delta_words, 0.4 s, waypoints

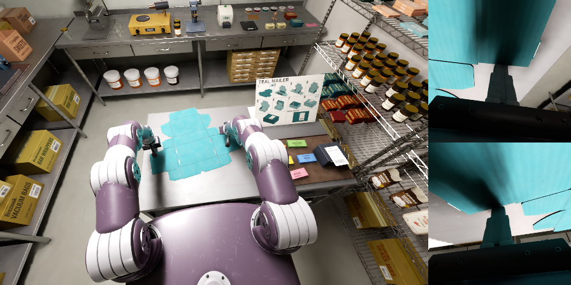R 71 875 678, -9 82 56, -99 -1 -14, 0. L -349 879 539, -6 98 18, -96 -1 -28, 0. Base. Head -8 56. Camera 893, 0 83 56, 100 0 0

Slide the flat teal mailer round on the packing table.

R right 28 down 9 near 56 tipnear 14 cw 2 tipright 2 L right 18 down 5 near 20 tipnear 3 cw 1 tipright 1 B500500500
